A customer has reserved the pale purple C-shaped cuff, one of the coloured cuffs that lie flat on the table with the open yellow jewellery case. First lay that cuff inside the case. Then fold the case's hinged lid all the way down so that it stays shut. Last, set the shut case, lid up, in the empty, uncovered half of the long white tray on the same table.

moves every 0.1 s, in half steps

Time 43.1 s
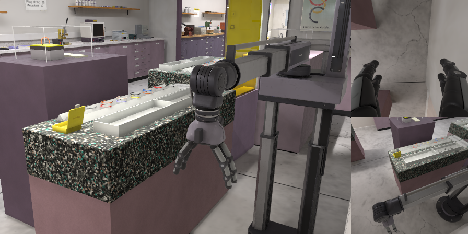C517 R518599449500600500586500449126t518426647i518574647m482574647r482426647e531538470

hold
R496500509500504500500t500506500i500494500m500494500r500506500
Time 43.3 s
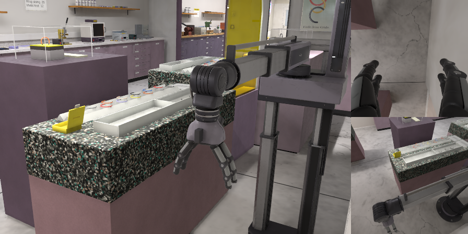C517 R518599449500600500586500449126t518426647i518574647m482574647r482426647e531538470

R491500526500512500500t500512500i500489500m500489500r500511500
R484500548500524500500t500511500i500489500m500489500r500511500
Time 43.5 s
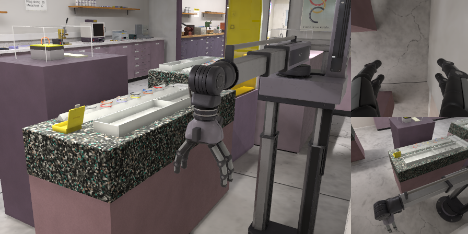C517 R517599453500600500583500444115t518435647i518565647m482565647r482435647e531538472

R477500566498534501500t500509499i500489499m500489499r500511499
R473500578498538501500t500506500i500489500m500489500r500511500
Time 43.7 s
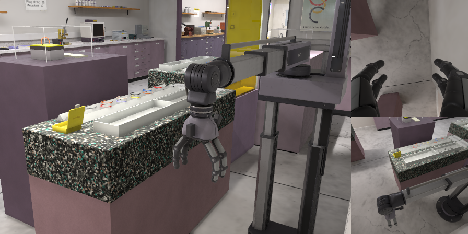C517 R514599460499600499575500434103t518440647i518559647m482559647r482441647e529538479

R472500580498540501500t500505500i500489500m500489500r500511500
R474500579500540500500t500505500i500488500m500488500r500512500
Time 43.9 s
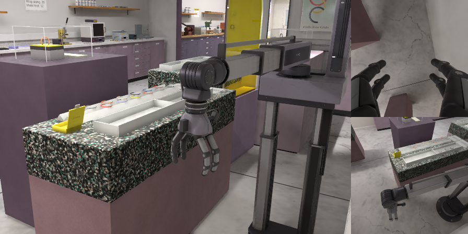C517 R512599466499600499567500426096t518442647i518554647m482554647r482446647e527538487

R472500580501540502500t500507500i500489500m500489500r500511500
R473500582501540502500t500508500i500489500m500489500r500511500
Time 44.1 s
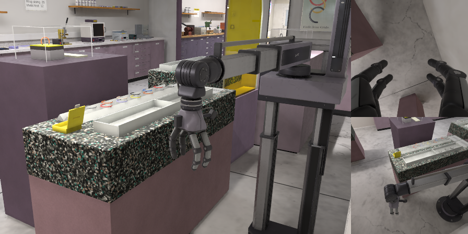C517 R509599476499600499553500415083t518447647i518546647m482546647r482454647e525538495

R472500580499540503500t500508500i500488500m500488500r500512500
R472500580498540501500t500509500i500488500m500488500r500512500
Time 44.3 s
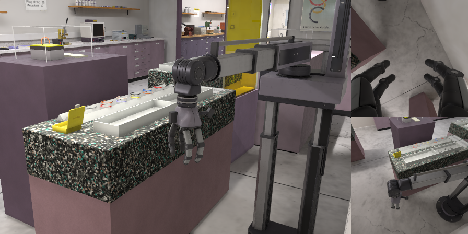C517 R506599485498600499540500409071t518452647i518539647m482539647r482461647e523538502

R472500580500540500500t500509500i500488500m500488500r500512500
R472500580501540502500t500509500i500488500m500488500r500512500
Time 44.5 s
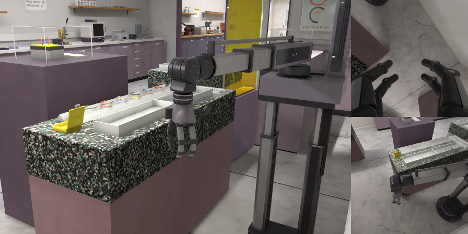C517 R503599493498600499527500404058t518458647i518532647m482532647r482468647e521538510

R472500580501540502500t500510500i500488500m500488500r500512500
R473500578501540502500t500512500i500487500m500487500r500513500
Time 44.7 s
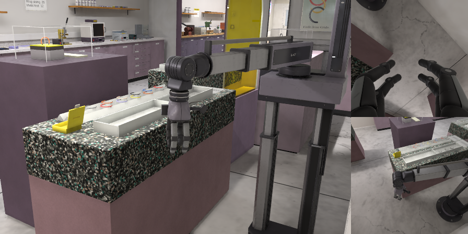C517 R501599499497600499517500401049t518462647i518527647m482527647r482473647e520538517

R472500580501540502500t500512500i500494500m500494500r500506500
R472500580501540502500t500512500i500494500m500494500r500506500
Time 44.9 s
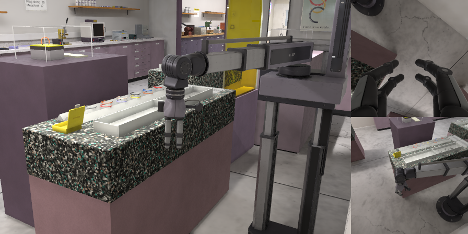C517 R497599509497600500499500400033t518472647i518520647m482520647r482480647e518538525

R474500579501540502500t500512500
R472500580501540502500t500504499i500491498m500491498r500509498
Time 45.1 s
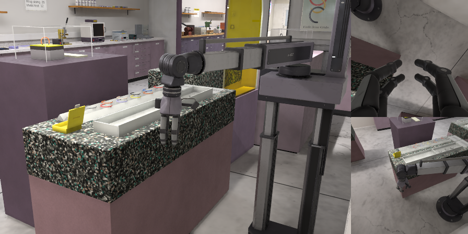C517 R495599515496600501488500401025t518477647i518519647m482519647r482481647e516538532

R472500580501540502500t500511495i500480492m500480492r500520492
R472500580501540502500t500501500i500499500m500499500r500501500
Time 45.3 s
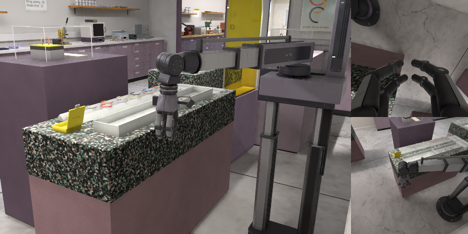C517 R491599525496600501471500404008t518483644i518508643m482508643r482492643e514538539

R471500579501540502500t500508498i500493497m500493497r500507497
R472500580501540502500t500498503i500511504m500510504r500490504
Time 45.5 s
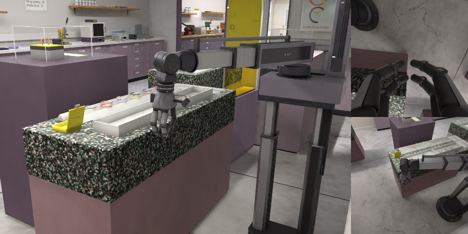C517 R488599534496600502457500410008t518485645i518509644m482509644r482491644e512538546

R472500580501540502500
R474500579501538502500
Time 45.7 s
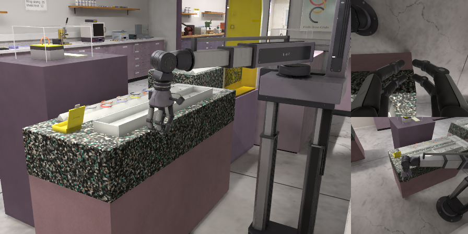C517 R486599540495600503448500415014t518483646i518514646m482513646r482487646e509538553

R473500578501538502500m500504501r500496501
R471500579501540502500
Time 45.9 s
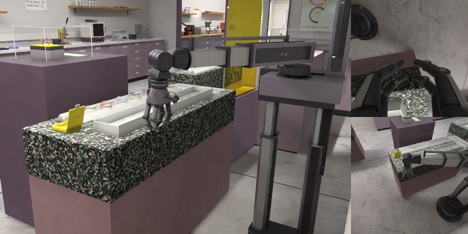C517 R483599548495600503437500423018t518482647i518517647m482516647r482484647e507538559

R472500580503540501500
R474500579502540499500
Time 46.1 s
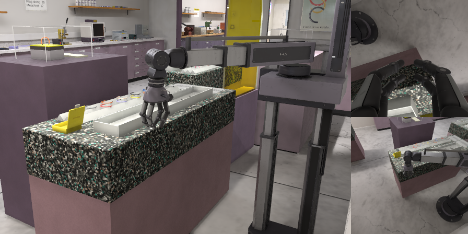C517 R480599558496600505424500435019t518482647i518517647m482517647r482483647e505538566

R472500580500540500500
R471500579501540502500
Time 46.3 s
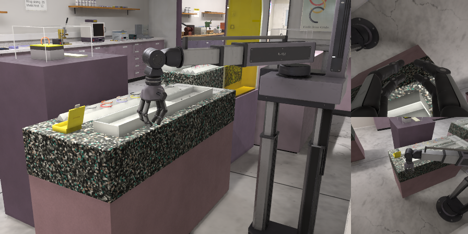C517 R477599567497600505415500447019t518482647i518517647m482517647r482483647e502538573

R471500579503540501500
R473500578503540501500
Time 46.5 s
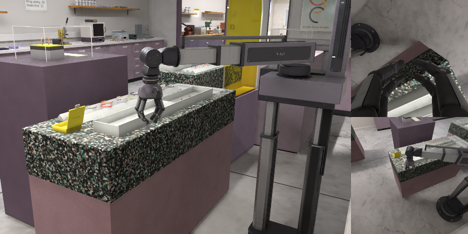C517 R475599573497600506410500457019t518482647i518517647m482517647r482483647e499538580

R473500578503538501500
R474500579503538501500
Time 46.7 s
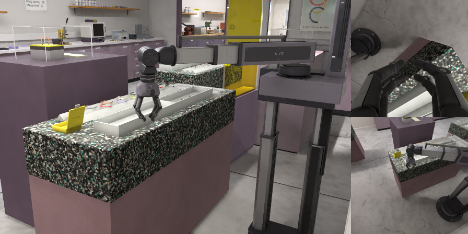C517 R471599583498600507404500473019t518482647i518517647m482517647r482483647e496538586

R471500579503540501500
R471500579503540501500
